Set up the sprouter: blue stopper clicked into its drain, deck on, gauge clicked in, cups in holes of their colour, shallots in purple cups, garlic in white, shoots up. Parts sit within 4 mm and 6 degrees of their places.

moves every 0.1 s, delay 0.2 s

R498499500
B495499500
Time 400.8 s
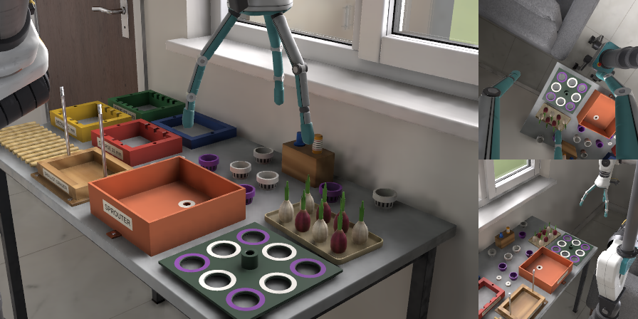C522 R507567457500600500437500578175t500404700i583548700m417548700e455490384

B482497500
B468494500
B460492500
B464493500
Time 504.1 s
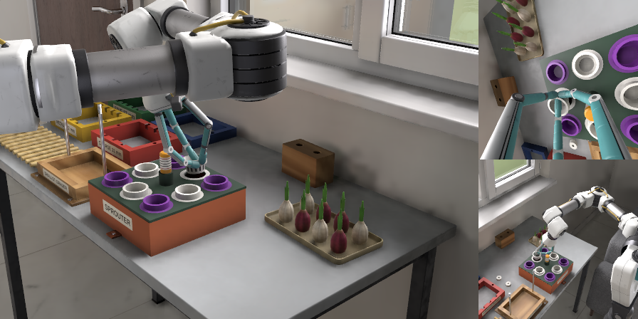C522 R480621548537591518407535512003t500493698i506503699m492504699e503547462

R500513497
R499513500
R498511501t500502500i494500498m509496497
R499507501t500501500i498500499m503499499
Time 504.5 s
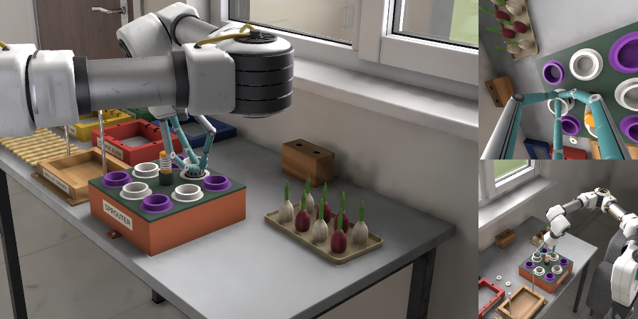C522 R480624547530592524405527514003t500493698i506503699m492504699e504551454

R499504500t500499500i501500500m499500500
R499502500i501501500m499501500
Rt500498500i501501500m499501500
Rt500497500i502502500m499501500
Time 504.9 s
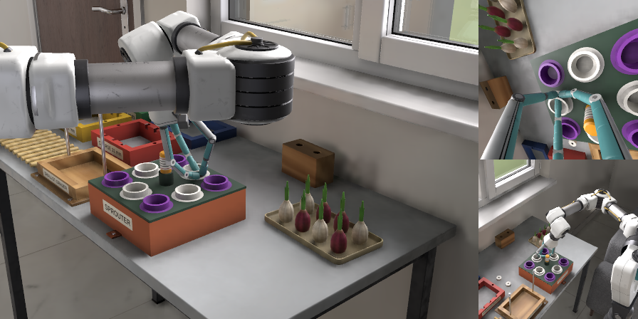C522 R480627547530592525405527514004t500493699i507503699m491505700e504553454

Rt500494500i506504500m496502499
Rt500494500i508505500
Rt500495501i509506501m497502500
R498497500i508505502
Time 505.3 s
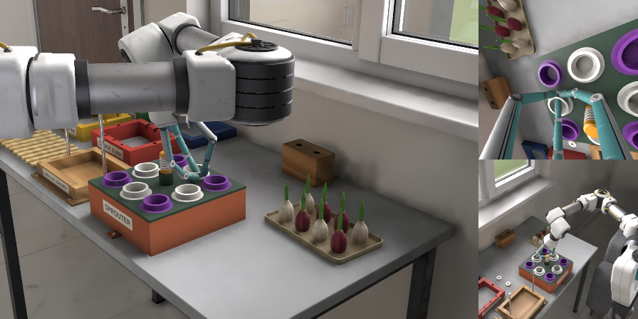C522 R480628547530592525405527514010t500489699i508505699m489506700e504553454

R496490498i508505502
R497481495499501501500t500497500i510506502m497502500
R508475490498502503500t500491500i513508501m493504500e503487484
R524473486497503505500t500491500i505503500m492504500
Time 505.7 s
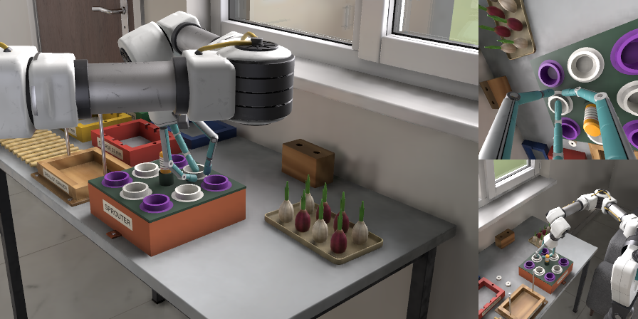C522 R480627547529592525405527514021t500484700i515509699m486508700e504553454

R542477481495505508500i501500500m495503500
R556481478494507510500i497498500
R565487477492508511500
R568491477492509512500
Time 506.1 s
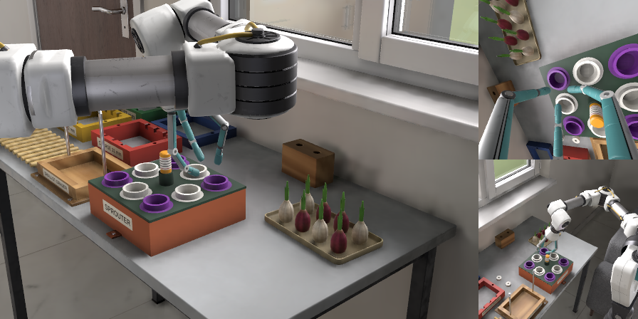C522 R485619543526594521404522517040t500474700i525514700m478513700e505549448

R569496478491509512500
R569500478492509512500
R566505479493508511500
R561510479494507510500
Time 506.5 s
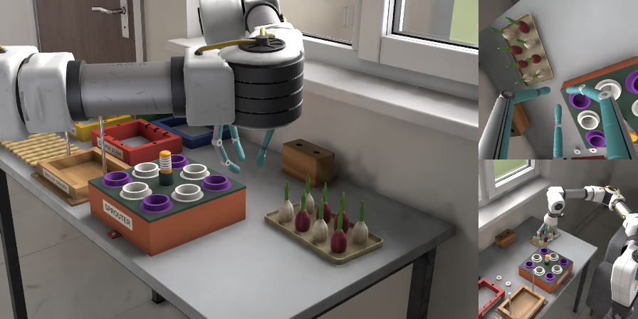C522 R507616534514599510404511524039t500474700i523513700m478513700e506549439

R549513483495506507500
R536514487496504504500
R520510493
R509504496499501500500
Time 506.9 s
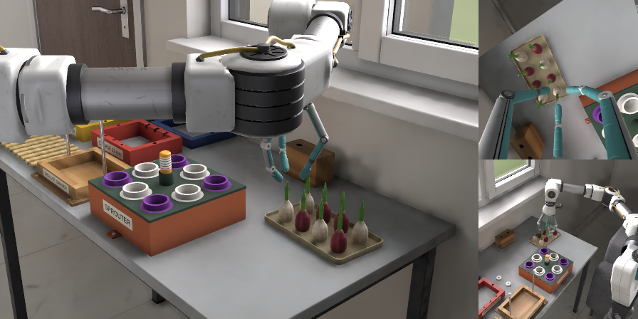C522 R527619527501600502405501532039t500474700i523513700m478513700e506552438

hold
hold
hold
hold
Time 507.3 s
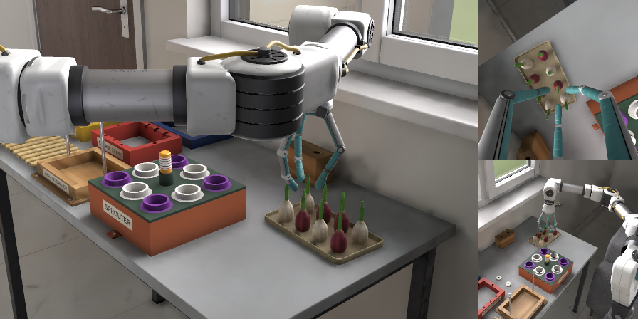C522 R532622525499600500406499534039t500474700i523513700m478513700e506553439

R498510501500502500500e500502501
R498522501500503500500
R498534501500504500500
R498539501500504500500
R498535500
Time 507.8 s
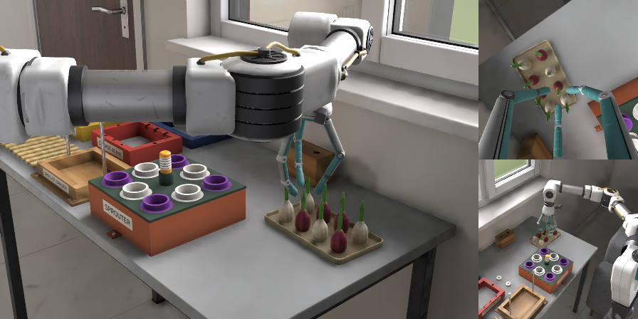C522 R532626525500600500407500536039t500474700i523513700m478513700e506553439

R498528500t500503500i497498500m503498500
R498518500t500505500i495497500m505497500
R499510500t500505500i495497500
Rt500505500i495497500m505497500
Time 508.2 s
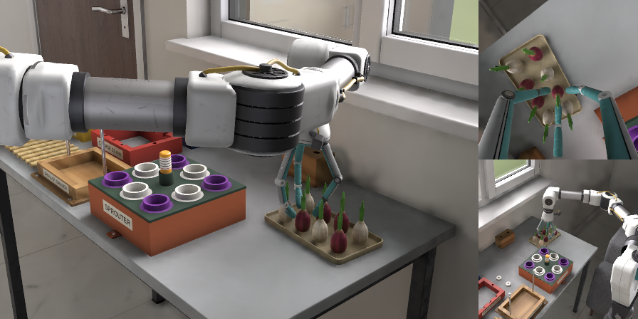C522 R532638525499600500408499539036t500476700i521512700m479512700e506558439

Rt500505500i495497500m505497500
Rt500505500i495497500m505497500
Rt500502499i498499499m502499499
Rt500505498i493496497m507496497
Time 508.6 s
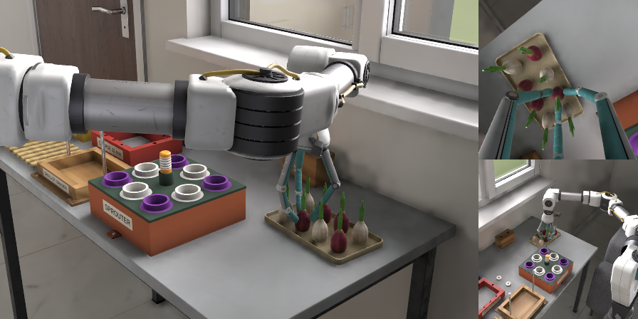C522 R532640525500600500408499539024t500481700i516509700m485509700e506559440

Rt500508497i490494496m510494496
R498492500m509495497
R498479500t500507498
R497462501t500504499i493496498m506497498
R494447501
R486439503
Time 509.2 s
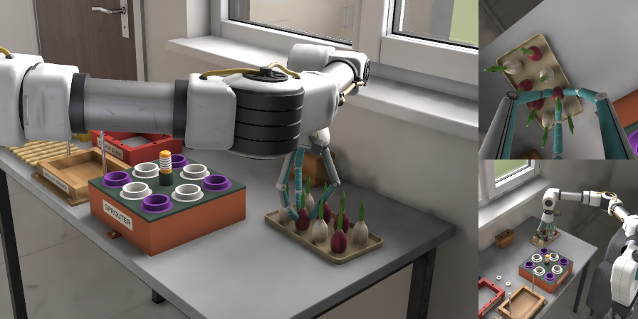C522 R532639525499600500408499539022t500482699i515509700m486509699e506559439

R475438505499499500500
R462442507
R452449509
R443458511500499500500
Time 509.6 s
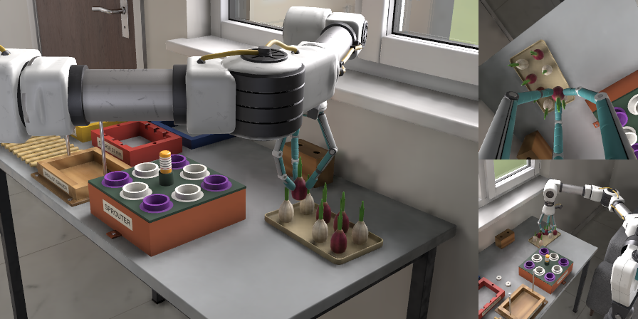C522 R529620526500600500408500539022t500482699i516509700m486509699e506551439

R438466512500499500500
R434473513e498486514
R432479513499499500500
R431484513
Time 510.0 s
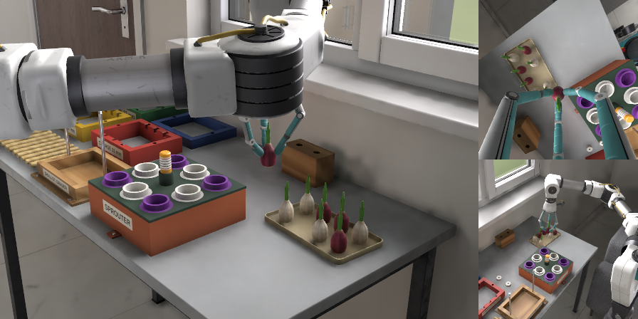C522 R512605529500600500407500538022t500482699i516509700m486509699e506545441

R429489513
R429493513500499501500
R429497513500498501500
R429501513
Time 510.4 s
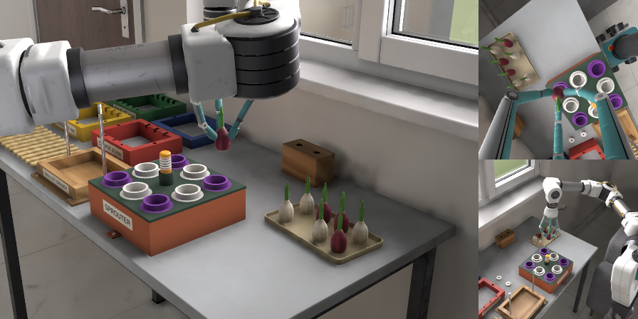C522 R490600534501600499407501537022t500482699i516509700m486509699e505541448

R429505513
R430511513500499500500i493495497m505496498
R431516513
R436523512
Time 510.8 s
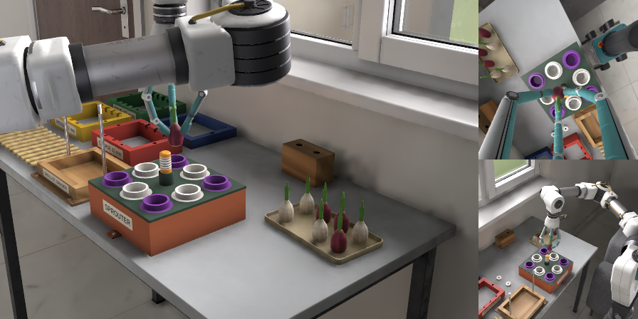C522 R467600538501600500406501535022t500482699i516509700m486509699e503541459

R442530511500499501500
R455534508
R470534505
R484526502
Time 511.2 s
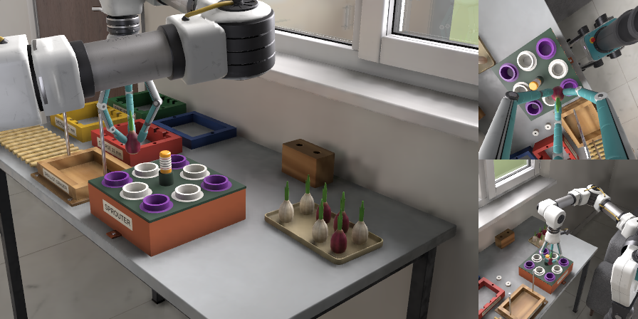C522 R446607543501600499406501535022t500482699i515509699m485508699e499543473

R492515501
hold
R498501500i494495498m506497498
hold
